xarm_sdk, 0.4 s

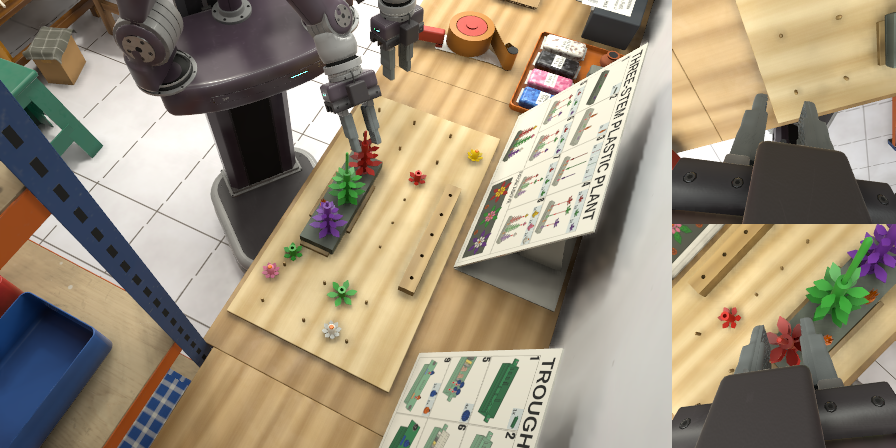R 403 100 123, 63 2 -78, 1 -100 -1, 32. L 268 243 133, 14 2 -99, 19 -98 0, 32. Camera 937 -208 873, -46 21 -87, 43 90 -1
right.set_servo_cartesian([403.3, 100.2, 123.1, -179.0, -39.1, 0.1])
right.set_gripper_position(288)
left.set_servo_cartesian([268.2, 242.7, 133.3, 179.7, -8.2, 10.8])
left.set_gripper_position(292)

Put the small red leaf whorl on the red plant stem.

right.set_servo_cartesian([403.4, 100.4, 133.2, -179.0, -38.9, 0.1])
left.set_servo_cartesian([268.2, 242.7, 133.4, 179.7, -8.2, 10.8])
